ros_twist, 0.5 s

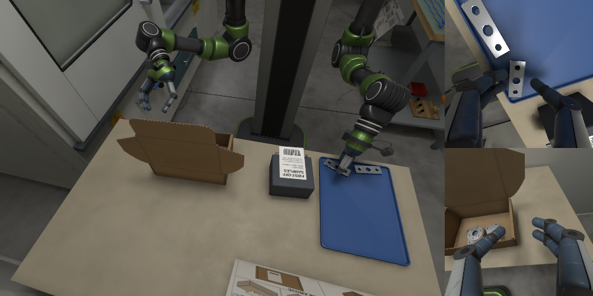R 454 -395 956, 82 0 -57, 0 -100 0, 44, tips 0 -31 145, 12 30 147, -12 30 147. L 470 227 842, 7 1 -100, 91 -40 6, 37, tips 0 28 145, 12 -27 146, -12 -27 146. Base. Camera 916 -29 1472, -55 -18 -82, -25 97 -4

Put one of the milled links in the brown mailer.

right_twist: {linear: {x: 0.000, y: 0.000, z: 0.000}, angular: {x: 0.00, y: 0.00, z: 0.00}}
right_gripper: {position: 0.044}
right_thumb: {thumb_x: 0.000, thumb_y: 0.000, thumb_z: 0.000}
right_index: {index_x: 0.000, index_y: 0.000, index_z: 0.000}
right_middle: {middle_x: 0.000, middle_y: 0.000, middle_z: 0.000}
left_twist: {linear: {x: 0.003, y: -0.001, z: -0.036}, angular: {x: -0.02, y: 0.08, z: 0.00}}
left_gripper: {position: 0.038}
left_thumb: {thumb_x: 0.000, thumb_y: 0.000, thumb_z: 0.000}
left_index: {index_x: 0.000, index_y: 0.000, index_z: 0.000}
left_middle: {middle_x: 0.000, middle_y: 0.000, middle_z: 0.000}
cmd_vel: {linear: {x: 0.000, y: 0.000}, angular: {z: 0.000}}
